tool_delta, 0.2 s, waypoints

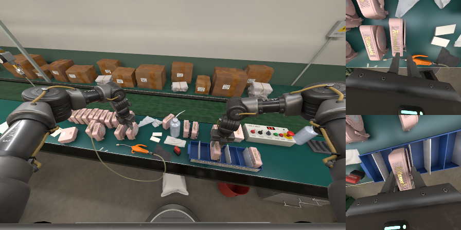R 261 612 346, 0 100 0, 99 0 -15, 41. L -289 612 480, 0 100 1, 93 0 -38, 20. Base. Head 0 46. Camera 746, 0 72 70, 100 0 0

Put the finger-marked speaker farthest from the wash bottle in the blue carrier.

R500500532500500500494 L500500500 B500500500
